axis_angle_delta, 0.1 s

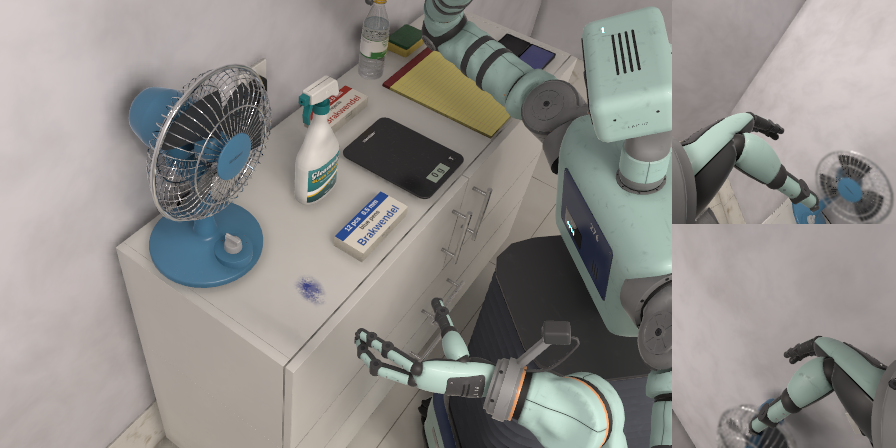R 502 -296 475, 80 58 -17, 60 -77 22, 81, tips 13 -10 103, 18 89 104, 3 90 105. L 519 242 357, 34 -93 -9, -94 -35 1, 81, tips 13 10 103, 18 -89 104, 3 -89 105. Camera 697 646 982, -15 -66 -74, -99 15 7

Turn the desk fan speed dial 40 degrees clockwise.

right position: 0.3 0.0 -2.6; rotation: -0.09 0.98 0.20 0.5
left position: 0.2 0.0 -2.6; rotation: -0.35 0.92 -0.16 0.5
